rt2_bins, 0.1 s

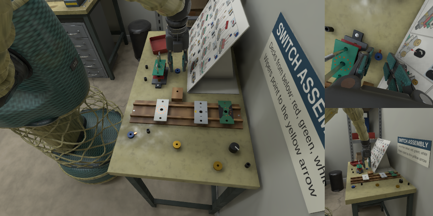R 623 30 38, 0 0 -100, 100 6 0, 38. Camera 642 -550 521, -11 59 -80, 99 7 -8

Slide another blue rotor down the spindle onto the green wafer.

0 129 128 123 128 128 128 168
